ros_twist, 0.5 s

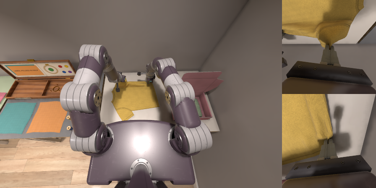R 574 -69 806, 11 2 -99, 99 11 12, 3. L 548 161 901, 57 -3 -82, 17 98 8, 4. Base. Head 0 62. Camera 8 0 1643, 47 0 -88, 0 -100 0

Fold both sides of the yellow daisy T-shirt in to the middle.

right_twist: {linear: {x: -0.032, y: -0.004, z: 0.025}, angular: {x: 0.09, y: -0.39, z: 0.04}}
right_gripper: {position: 0.000}
left_twist: {linear: {x: -0.052, y: -0.003, z: -0.008}, angular: {x: -0.09, y: -0.23, z: 0.09}}
left_gripper: {position: 0.001}
cmd_vel: {linear: {x: 0.000, y: 0.000}, angular: {z: 0.000}}
head: {pan: 0.00, tilt: 0.00}
